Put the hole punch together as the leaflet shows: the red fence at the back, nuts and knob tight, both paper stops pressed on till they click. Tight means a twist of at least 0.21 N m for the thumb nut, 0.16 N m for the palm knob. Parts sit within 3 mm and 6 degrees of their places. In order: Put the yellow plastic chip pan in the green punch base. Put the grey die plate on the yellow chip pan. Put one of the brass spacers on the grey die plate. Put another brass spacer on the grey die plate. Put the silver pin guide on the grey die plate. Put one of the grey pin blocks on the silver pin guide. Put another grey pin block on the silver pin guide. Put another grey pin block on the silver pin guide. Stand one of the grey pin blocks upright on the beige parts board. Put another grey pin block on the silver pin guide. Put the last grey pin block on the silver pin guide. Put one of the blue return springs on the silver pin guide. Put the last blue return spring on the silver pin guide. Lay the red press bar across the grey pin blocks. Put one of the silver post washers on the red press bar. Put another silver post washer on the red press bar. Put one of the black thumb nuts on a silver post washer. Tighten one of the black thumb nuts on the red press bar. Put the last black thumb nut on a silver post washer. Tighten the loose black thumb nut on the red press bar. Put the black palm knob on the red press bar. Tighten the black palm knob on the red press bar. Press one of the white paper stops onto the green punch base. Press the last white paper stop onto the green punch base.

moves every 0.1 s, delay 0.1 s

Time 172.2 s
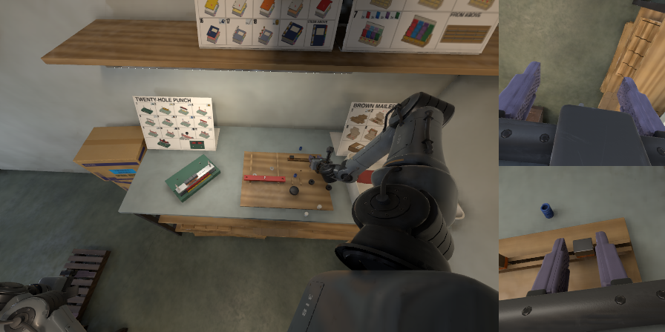C557 R592693387504565576600500494033e615570334 L366671239500600500501500600094e440637193

R500488496478501502500e516469483
R501488497478504504500
R501490498482514510500
R501494500486525514500
R500496502487530515500
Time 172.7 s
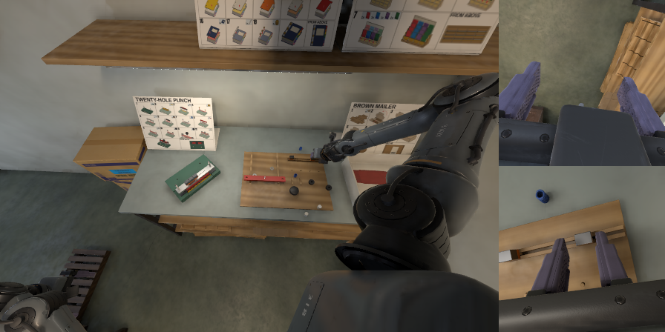C557 R592687385503588547597509479033e621560327 L366671239500600500501500600094e440637193

R501496503488531514497
R501495503489533513500
R500496503488533511500
R500496502488533510500
R500496503489534508500e497509504
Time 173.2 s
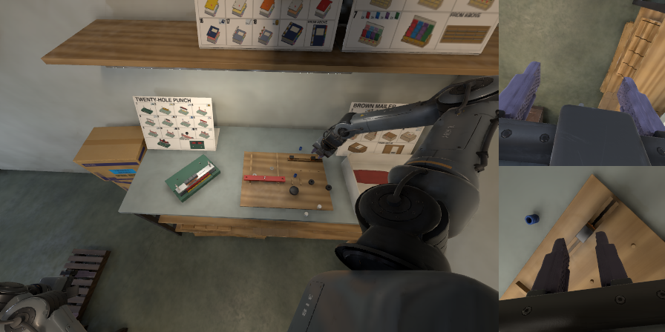C557 R592684387501597525563519424030e621562328 L366671239500600500501500600094e440637193

R502496502488534506500e495510506
R500495502489532505500e493510508
R500496502490528503500e493509508
R500497502492523502500
R500498501494516501500
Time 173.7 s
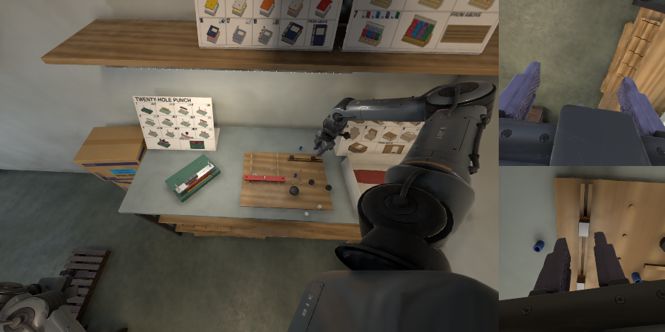C557 R593682388500600505508505400030e618567332 L366670239500600500501500600094e440637193

R501499500496510500500
R500500500498505500500
hold
hold
R501508500501499500500
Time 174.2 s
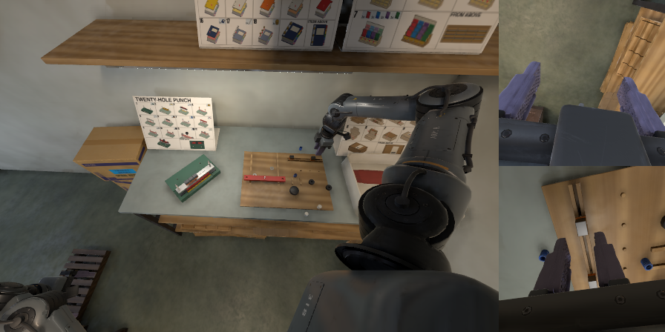C557 R593681388500600500494500400030e616568333 L366670239500600500501500600094e440637193

R501517500501498500500
R501524500500497500500
R500527500
R500524500
R500520499
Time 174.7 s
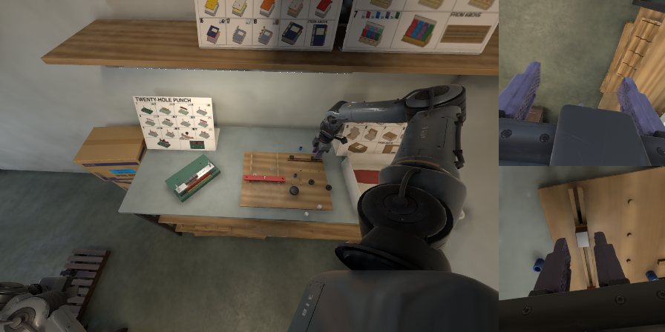C557 R593692388500600500497500400030e612572337 L366670239500600500501500600094e440637193

R500514500
R500510500
hold
R501501500
R501500500500499500470
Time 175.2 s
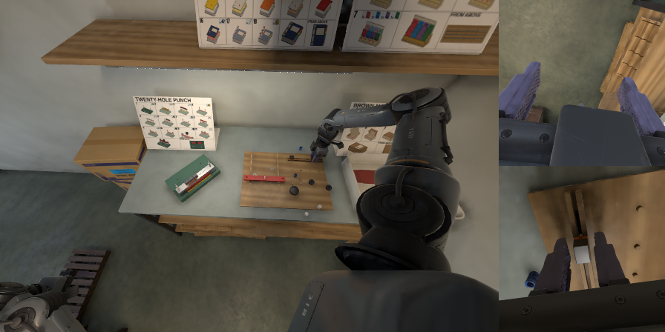C557 R593698388500600500497500400030e610574338 L366670239500600500501500600094e440637193

R500500500
hold
hold
hold
hold
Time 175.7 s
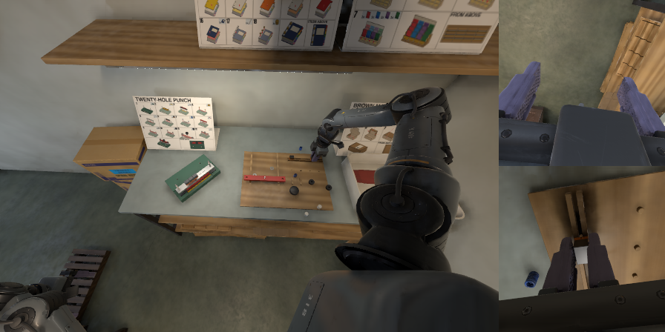C557 R593698388500600500498500400015e609574338 L366670239500600500501500600094e440637193

hold
hold
R500487500
R497474499
R486466497500498500500
R471465494500494500500
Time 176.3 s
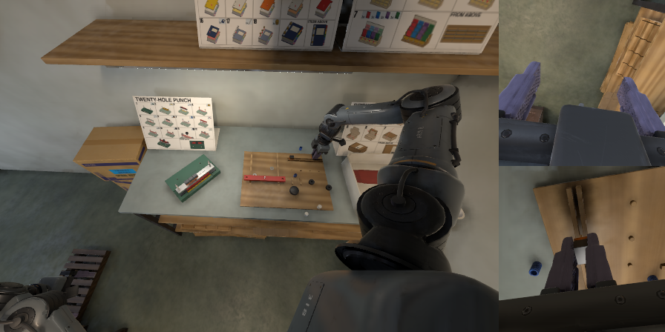C557 R590689387500600501499501400015e613570335 L366671239500600500501500600094e440637193

R453474491500491499500
R441487489499489500500
R435493487499488500500
R435493487500488500500
R436492488500488500500
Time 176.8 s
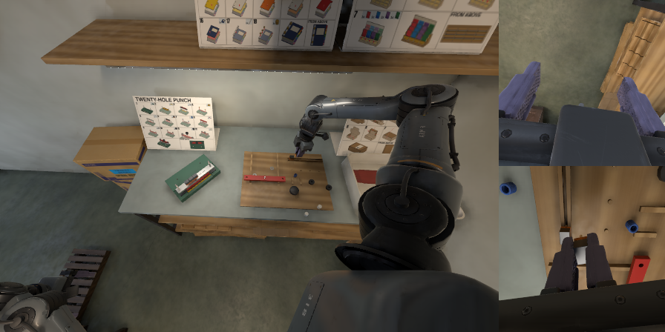C557 R559680381500600501520501402015e607573340 L366670239500600500501500600094e440637193

R436492488499488500500
R436492487500488500500
R436493487500488500500e461512517
R436493487500488500500
R435491488500488500500
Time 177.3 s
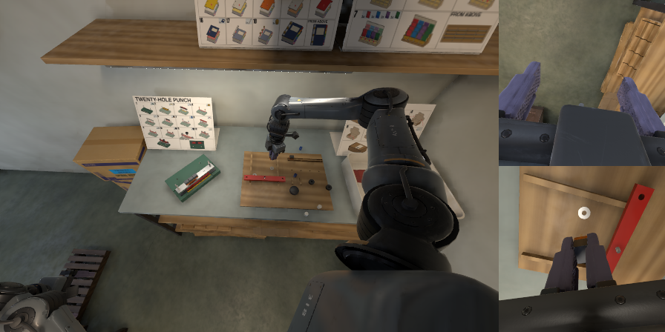C557 R524675375500600500542500409015e587580349 L366670239500600500501500600094e440637193

R436492487500488500500
R436493487500488500500e447504508
R437493487500488500500e442494506
R438492488500488500500e442486502
R446493490500489500500e448484498
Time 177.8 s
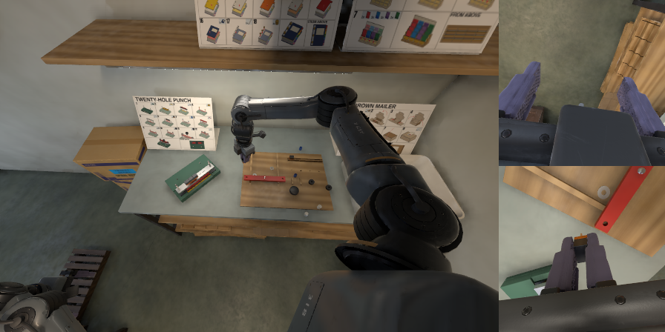C557 R489671368500600500561500421015e557580353 L366671239500600500501500600094e440637193

R456494491500491500500e454482496
R469496494500494501500e469486496
R480497497500497501500e482492496
R491499498500498500500e490498498
hold
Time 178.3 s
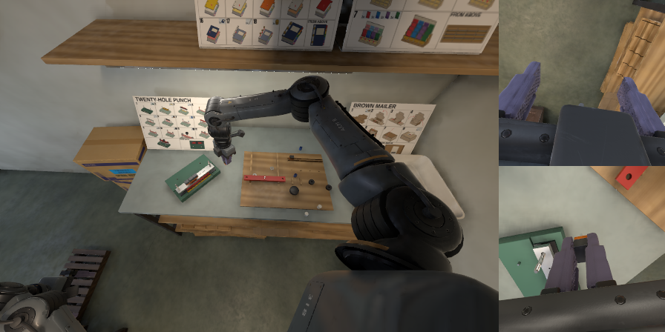C557 R474669365500600500569500428015e541574352 L366670239500600500501500600094e440637193

hold
hold
B501501500
B507506500
B517515500
B528526500
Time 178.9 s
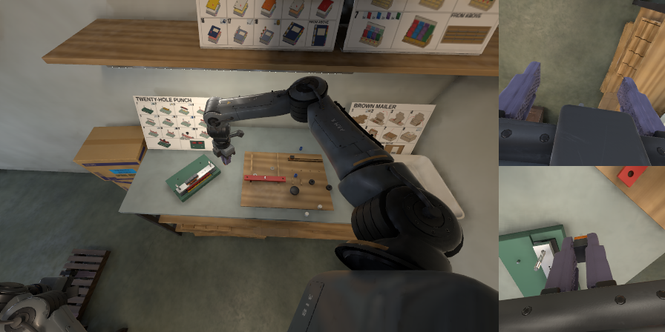C557 R474670365500600500570500428015e540574352 L366671239500600500501500600094e439637193

B536533499
B540537499
B539536499
B535532500
B527525500
